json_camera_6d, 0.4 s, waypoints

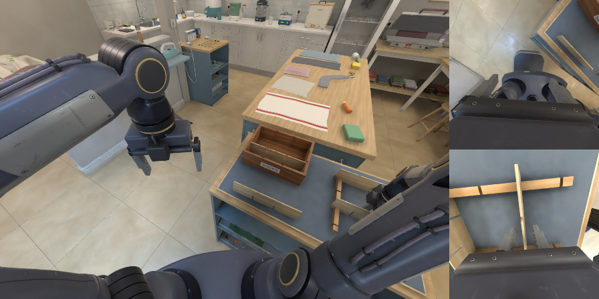R 527 240 604, 1 69 73, -49 63 -60, 36. L -122 43 387, 0 69 73, 100 -7 6, 110. Base. Camera 667, 0 -68 -73
{"right": {"position": [0.527, 0.240, 0.604], "rotation": [0.869, 0.356, -0.343, -0.494, 0.634, -0.595], "gripper": 0.036}, "left": {"position": [-0.122, 0.043, 0.387], "rotation": [-0.095, -0.725, 0.682, 0.996, -0.069, 0.065], "gripper": 0.110}, "base": [0.000, 0.000, 0.000]}

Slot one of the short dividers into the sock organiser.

{"right": {"position": [0.527, 0.239, 0.604], "rotation": [0.870, 0.355, -0.343, -0.494, 0.634, -0.596], "gripper": 0.000}, "left": {"position": [-0.122, 0.043, 0.387], "rotation": [-0.094, -0.725, 0.682, 0.996, -0.069, 0.064], "gripper": 0.110}, "base": [0.000, 0.000, 0.000]}
